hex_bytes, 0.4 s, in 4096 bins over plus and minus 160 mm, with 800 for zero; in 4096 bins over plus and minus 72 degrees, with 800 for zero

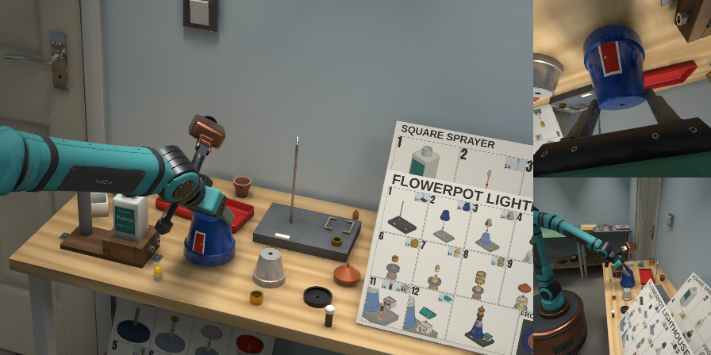R -62 962 1561, 31 73 61, -89 0 46, 75. Camera 1069, 3 49 87, 100 -5 0

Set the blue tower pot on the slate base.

7E97FB7D8800800800689
